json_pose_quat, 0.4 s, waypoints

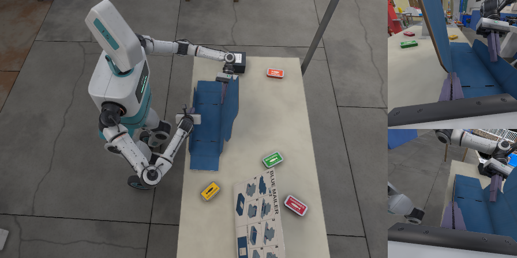R 374 43 870, 0 78 -62, 100 6 8, 3. L 545 131 853, -4 -88 -47, -98 -6 19, 3. Base. Camera 553 -804 2208, -10 47 -87, 99 15 -3
{"right": {"position": [0.374, 0.043, 0.870], "rotation": [0.292, -0.604, -0.667, -0.324], "gripper": 0.003}, "left": {"position": [0.545, 0.131, 0.853], "rotation": [0.407, 0.658, -0.550, 0.313], "gripper": 0.003}, "base": [0.000, 0.000, 0.000]}

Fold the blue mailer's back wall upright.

{"right": {"position": [0.383, 0.047, 0.861], "rotation": [0.254, -0.618, -0.661, -0.342], "gripper": 0.000}, "left": {"position": [0.555, 0.127, 0.840], "rotation": [0.366, 0.603, -0.604, 0.372], "gripper": 0.000}}
